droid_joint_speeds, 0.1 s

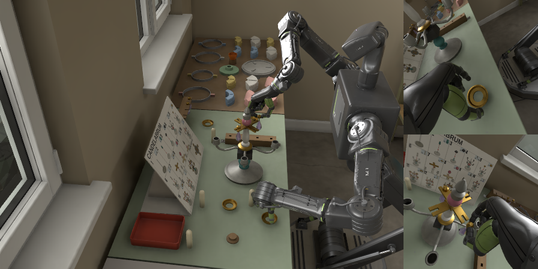R joints 128 20 -104 124 81 -76 119, 395 3 241, 3 17 -98, 98 -18 0, 4, tips 18 33 107, 19 58 108, 7 45 63, -10 43 56, -22 42 51. L joints 41 80 -55 108 116 -67 -61, 337 307 38, -15 -3 -99, -17 99 -1, 47, tips 15 -4 124, 15 -89 125, 6 -44 74, -10 -40 66, -21 -39 60. Torso joints 331. Base. Camera 418 1376 1106, 12 -81 -57, -99 -14 -2

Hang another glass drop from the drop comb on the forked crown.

[0.00, 0.00, 0.00, 0.00, 0.00, 0.00, 0.00, 1.00, 0.000, 0.000, 0.000, 0.000, 0.000, 0.000, 0.000, 0.000, 0.000, 0.000, 0.000, 0.000, 0.000, 0.000, 0.000, 0.00, 0.00, 0.00, 0.00, 0.00, 0.00, 0.00, 0.51, 0.000, 0.000, 0.000, 0.000, 0.000, 0.000, 0.000, 0.000, 0.000, 0.000, 0.000, 0.000, 0.000, 0.000, 0.000, 0.000, 0.000, 0.000, 0.00]
